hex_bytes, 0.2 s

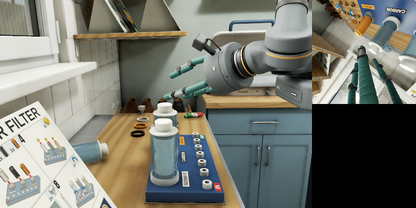R 53 126 670, -61 37 70, 16 92 -36, 62. Base. Camera 1207, -1 24 97, 100 3 0

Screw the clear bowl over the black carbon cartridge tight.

7E17C382864B9F3A9A8B5800800800
